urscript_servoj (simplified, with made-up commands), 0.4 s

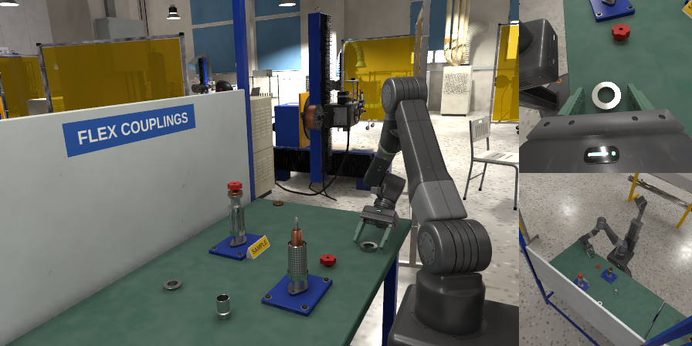R joints 56 49 87 33 85 29, 314 -260 25, 14 76 -64, 98 -19 0, 80. Torso joints 392. Base. Camera 11 912 580, 50 -83 -26, -86 -50 -5
servoj([0.9779, 0.8636, 1.5251, 0.5741, 1.4773, 0.5086])
rq_move(70)
set_torso([0.392])
set_base([0.000, 0.000, 0.0000])

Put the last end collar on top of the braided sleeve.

servoj([0.9773, 0.8763, 1.5260, 0.5745, 1.4634, 0.5007])
